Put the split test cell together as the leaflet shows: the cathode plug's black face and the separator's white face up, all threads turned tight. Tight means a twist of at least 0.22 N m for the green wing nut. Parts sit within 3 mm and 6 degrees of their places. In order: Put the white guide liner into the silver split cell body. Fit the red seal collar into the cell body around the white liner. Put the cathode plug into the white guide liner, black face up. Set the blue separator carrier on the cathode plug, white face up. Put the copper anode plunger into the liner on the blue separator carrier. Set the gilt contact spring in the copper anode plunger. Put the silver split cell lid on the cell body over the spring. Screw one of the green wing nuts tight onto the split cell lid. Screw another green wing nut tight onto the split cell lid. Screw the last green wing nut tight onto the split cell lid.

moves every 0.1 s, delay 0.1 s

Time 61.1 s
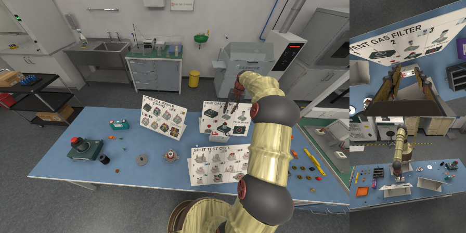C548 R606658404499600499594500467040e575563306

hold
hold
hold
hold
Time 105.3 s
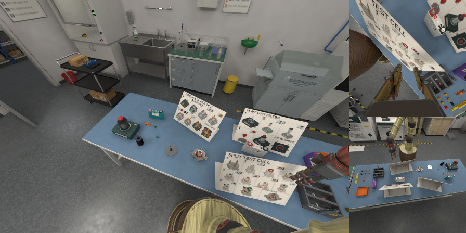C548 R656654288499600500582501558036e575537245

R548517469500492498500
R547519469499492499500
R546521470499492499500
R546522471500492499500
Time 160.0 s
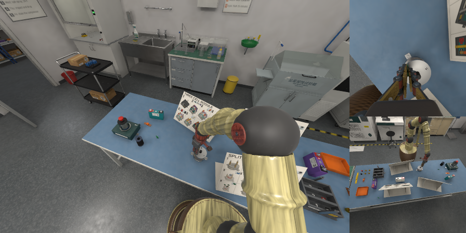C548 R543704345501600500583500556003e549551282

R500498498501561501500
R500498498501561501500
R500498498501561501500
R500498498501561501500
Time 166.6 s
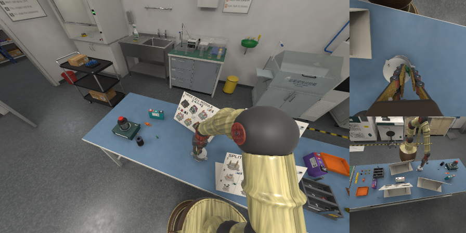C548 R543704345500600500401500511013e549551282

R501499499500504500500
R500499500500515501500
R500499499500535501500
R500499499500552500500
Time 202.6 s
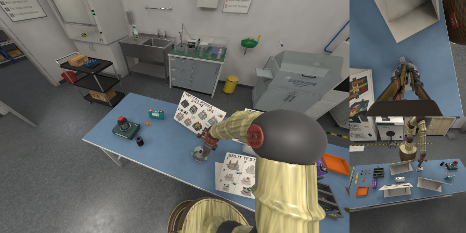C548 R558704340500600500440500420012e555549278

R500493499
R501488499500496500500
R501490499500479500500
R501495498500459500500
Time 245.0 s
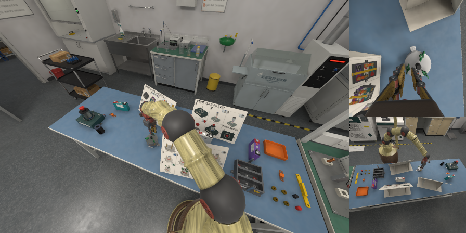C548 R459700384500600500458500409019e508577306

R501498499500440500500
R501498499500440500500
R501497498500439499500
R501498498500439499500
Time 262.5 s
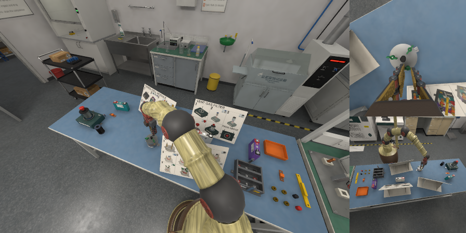C548 R459701384500600500420500560019e508578306

R501498499500439500500
R501498499500439500500
R501500498500450499500
R501504498500469500500
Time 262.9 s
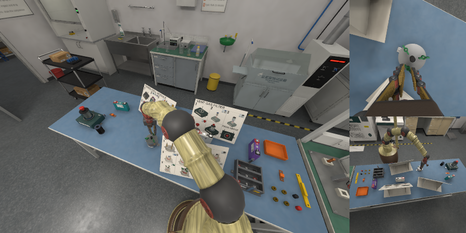C548 R459701384500600500402500482019e508578306

R500507498500485500481
R501506499
R501502499500501500500
R501499499500506500500
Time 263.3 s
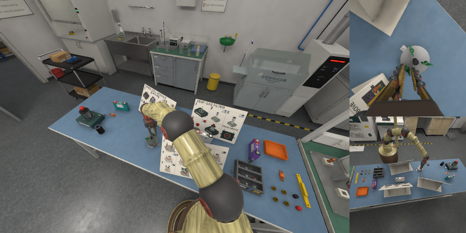C548 R459703384500600500407500462018e508579307

R501498499500520500500
R501498499500539500500
R501498499501554500500
R501498499501560500500
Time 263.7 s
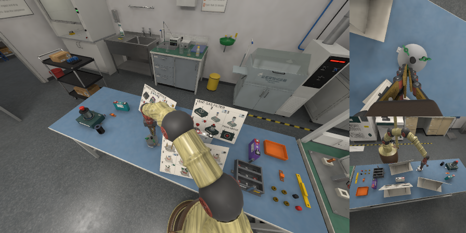C548 R459704384500600500400500498003e508579307

R501498499501561501500
R502498499501561501500
R502498499501561500500
R502498499500561500500
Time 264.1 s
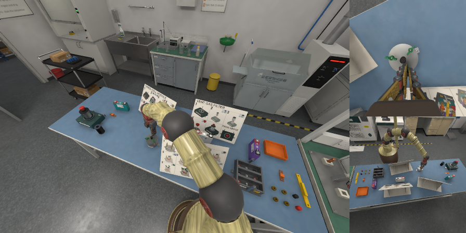C548 R459704384500600500432500573003e508579307

R501498499500561500500
R502498499501560500500
R502497499501560500500
R502497499501561500500
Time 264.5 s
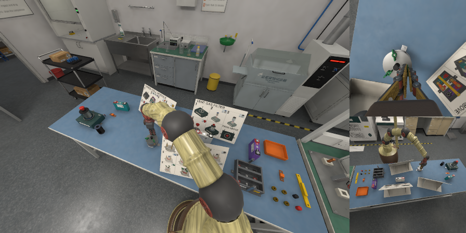C548 R459704384500600500508500600003e508579307

R502497499500561501500
R502497499501561501500
R502497498501560501500
R502497498501560500500
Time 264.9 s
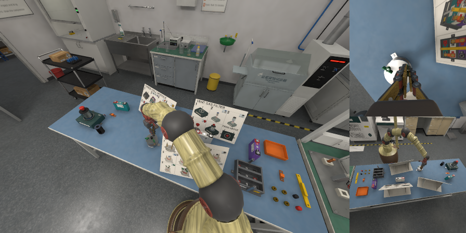C548 R459704384500600500580500560003e508579307

R502497498501561501500
R502497498501561500500
R502497498501561500500
R501497498501560500500
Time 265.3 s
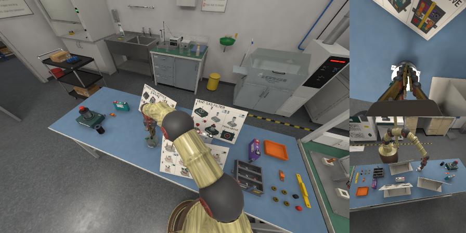C548 R459704384500600500598500481003e508579307

R501497498501561500500
R501497499501561500500
R501497499501561500500
R501497499501560500500
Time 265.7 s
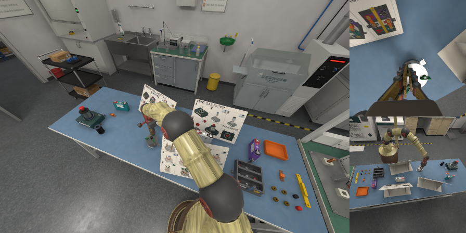C548 R459704384500600500551500414003e508579307

R501497499501560500500
R501497499501560500500
R501497499501561500500
R501497499501561500500
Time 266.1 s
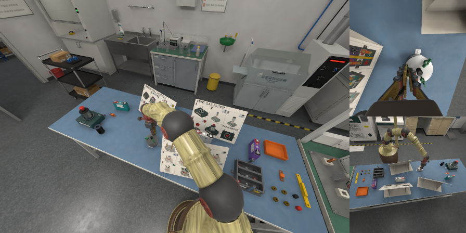C548 R459704384500600500471500404003e508580307

R501497499500548500500
R501497499500526500500
hold
R501497499501501500500
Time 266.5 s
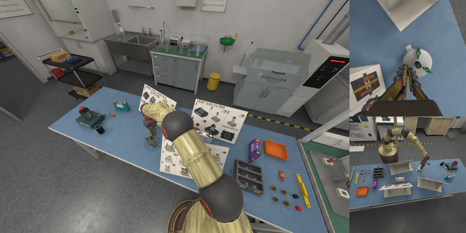C548 R459704384500600500426500433003e508580307

hold
hold
R501497499500500500510
R501497499500500500506
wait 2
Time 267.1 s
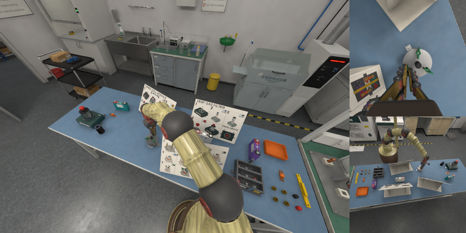C548 R459704384500600500425500433004e508580307

hold
R501498498
R501498498
hold
R501498498501500500507
R501493498
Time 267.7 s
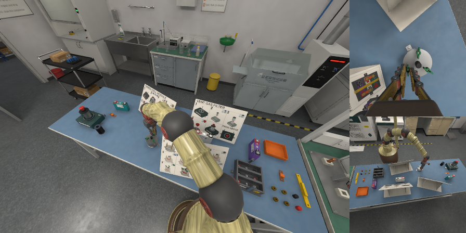C548 R459703384501600500425500433012e507580307

R501488498500496500500
R501488499500477500500
R501494499500455500500
R501499499499442500500
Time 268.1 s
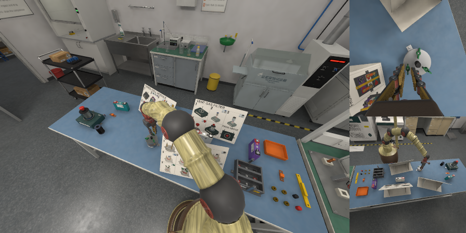C548 R459701384500600500433501425019e508578306

R501499499499440500500
R501498499500440500500
R501497498500439500500
R501498498500439499500
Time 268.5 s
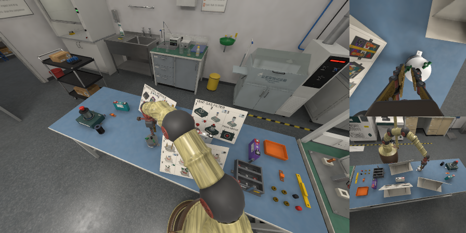C548 R459701384500600500508500400019e508578306

R501498498500439499500
R500499499500440500500
R501498499499440500500
R501498499499439500500
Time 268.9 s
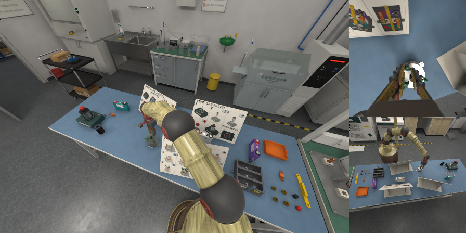C548 R459701384500600500580500440019e508578306

R501498498500439500500
R501498498500440500500
R501498498500440499500
R501497499500439499500
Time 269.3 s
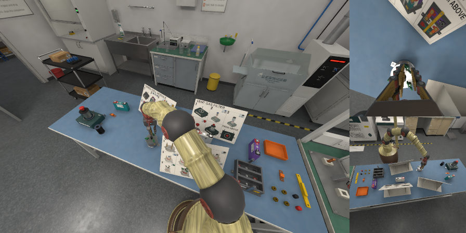C548 R459701384500600500598500519019e508578306

R501498499500439500500
R501498499500440500500
R501498498500440500500
R500498498500439500500
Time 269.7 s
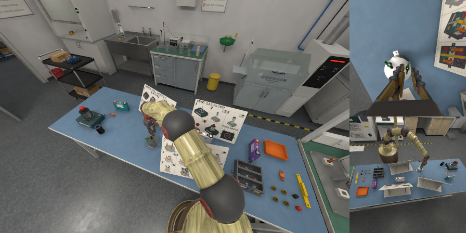C548 R459701384500600500552500586019e508578306

R501498499500439500500
R501498499500439499500
R501498499500440499500
R500498498500440500500
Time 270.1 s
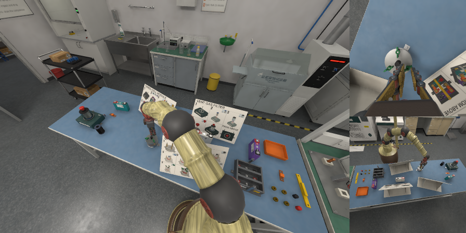C548 R459701384500600500471500596019e508578306

R501498498500440500500
R501497499500439500500
R501498499500439500500
R501498499500439500500
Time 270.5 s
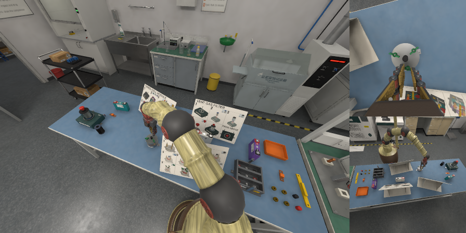C548 R459701384500600500409500542019e508578306

R501499498500443499500
R501502498500459499500
R501506498500478500481
R501507499500492500500
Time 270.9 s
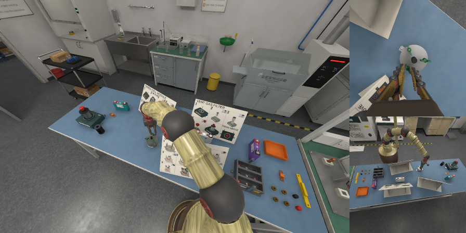C548 R459701384501600500405501470019e508578306

R501504499
R501500499500503500500
R501498498500510501500
R501498499501528501500
